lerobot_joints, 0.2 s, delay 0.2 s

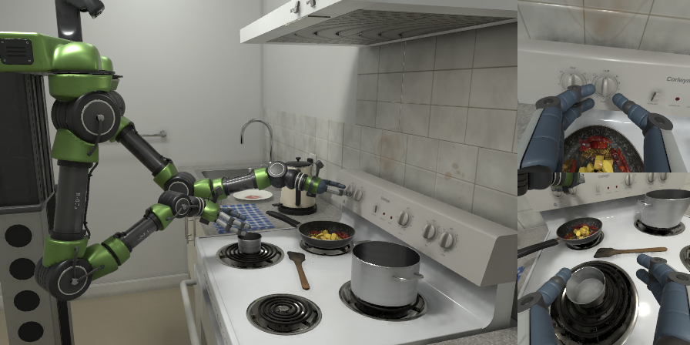R joints -33 -19 132 -1 -41 107, 499 -55 1039, 90 -16 -40, -18 -98 -1, 93, tips 0 -56 145, 12 54 147, -12 55 146. L joints -16 36 68 45 -35 55, 870 -10 1107, 97 1 -25, 1 -100 0, 24, tips 0 21 145, 12 -20 146, -12 -20 146. Torso joints 655. Camera 212 -1254 1467, 27 94 -21, 96 -27 0
{"right_j1.pos": -33.2, "right_j2.pos": -19.2, "right_j3.pos": 132.3, "right_j4.pos": -1.3, "right_j5.pos": -40.7, "right_j6.pos": 107.3, "right_grip.pos": 74, "right_thumb_x.pos": 0.0, "right_thumb_y.pos": -55.9, "right_thumb_z.pos": 145.1, "right_index_x.pos": 11.5, "right_index_y.pos": 54.5, "right_index_z.pos": 146.6, "right_middle_x.pos": -11.5, "right_middle_y.pos": 54.6, "right_middle_z.pos": 146.4, "left_j1.pos": -15.9, "left_j2.pos": 36.2, "left_j3.pos": 68.2, "left_j4.pos": 44.8, "left_j5.pos": -35.3, "left_j6.pos": 55.3, "left_grip.pos": 19, "left_thumb_x.pos": 0.0, "left_thumb_y.pos": 21.3, "left_thumb_z.pos": 145.2, "left_index_x.pos": 11.5, "left_index_y.pos": -20.2, "left_index_z.pos": 146.4, "left_middle_x.pos": -11.5, "left_middle_y.pos": -20.2, "left_middle_z.pos": 146.4, "t1.pos": 654.8}

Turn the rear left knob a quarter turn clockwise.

{"right_j1.pos": -15.6, "right_j2.pos": -23.0, "right_j3.pos": 137.1, "right_j4.pos": 25.3, "right_j5.pos": -44.9, "right_j6.pos": 80.8, "right_grip.pos": 74, "right_thumb_x.pos": 0.0, "right_thumb_y.pos": -55.6, "right_thumb_z.pos": 145.2, "right_index_x.pos": 11.5, "right_index_y.pos": 54.9, "right_index_z.pos": 146.6, "right_middle_x.pos": -11.5, "right_middle_y.pos": 53.9, "right_middle_z.pos": 146.1, "left_j1.pos": -15.1, "left_j2.pos": 44.3, "left_j3.pos": 52.1, "left_j4.pos": 55.0, "left_j5.pos": -30.8, "left_j6.pos": 43.3, "left_grip.pos": 20, "left_thumb_x.pos": 0.0, "left_thumb_y.pos": 21.5, "left_thumb_z.pos": 145.3, "left_index_x.pos": 11.5, "left_index_y.pos": -20.6, "left_index_z.pos": 146.5, "left_middle_x.pos": -11.5, "left_middle_y.pos": -20.6, "left_middle_z.pos": 146.5, "t1.pos": 654.7}
